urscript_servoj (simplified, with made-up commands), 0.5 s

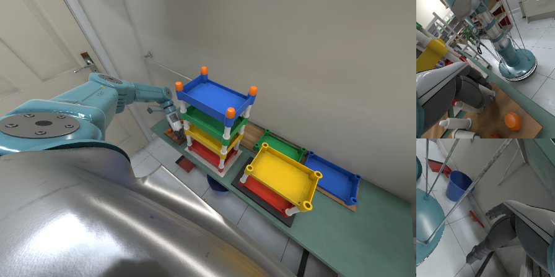R joints -16 30 -54 66 -90 -23 119, 129 -223 600, 4 -4 -100, 92 38 2, 96, tips 15 -12 123, 21 106 124, 4 106 125. L joints 61 60 -96 50 135 -76 -133, 360 463 860, -1 -1 -100, 26 96 -2, 13, tips 15 -30 125, 21 -58 126, 4 -58 125. Torso joints 411. Base. Head 38 53. Camera 95 46 1459, 47 37 -80, 62 -79 0
right: servoj([-0.2738, 0.5173, -0.9431, 1.1448, -1.5691, -0.4084, 2.0840])
right: rq_move(0)
right: set_thumb([0.015, -0.012, 0.123])
right: set_index([0.021, 0.106, 0.124])
right: set_middle([0.004, 0.106, 0.125])
left: servoj([1.0661, 1.0452, -1.6822, 0.8775, 2.3512, -1.3272, -2.3128])
left: rq_move(220)
left: set_thumb([0.015, -0.030, 0.125])
left: set_index([0.021, -0.058, 0.126])
left: set_middle([0.004, -0.058, 0.125])
set_torso([0.411])
set_base([0.000, 0.000, 0.0000])
set_head([0.6661, 0.9278])

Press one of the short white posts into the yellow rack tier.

right: servoj([-0.2731, 0.5169, -0.9437, 1.1435, -1.5705, -0.4083, 2.0860])
left: servoj([1.1919, 1.1467, -1.7318, 1.0402, 2.3291, -1.3407, -2.2152])
left: rq_move(255)
left: set_thumb([0.016, -0.041, 0.121])
left: set_index([0.020, -0.050, 0.123])
left: set_middle([0.004, -0.054, 0.123])
set_base([0.000, 0.000, -0.0003])
